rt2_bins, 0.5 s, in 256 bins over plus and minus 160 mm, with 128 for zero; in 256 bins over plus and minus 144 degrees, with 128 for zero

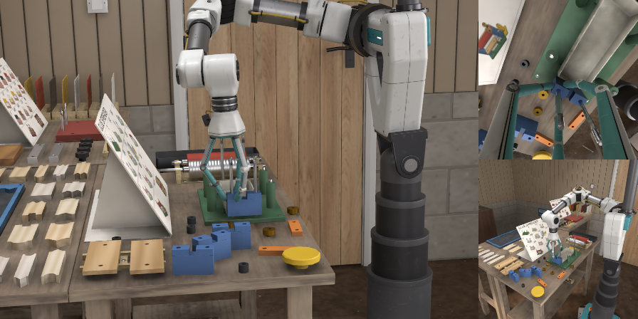R 425 37 63, -5 1 -100, -100 3 5, 23, tips 0 -16 198, 16 10 199, -16 10 199. Base. Camera 630 1811 588, -12 -96 -24, -99 13 -2

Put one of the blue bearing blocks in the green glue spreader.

0 128 128 128 128 128 128 240 128 122 130 142 133 133 113 133 133 128 128 128
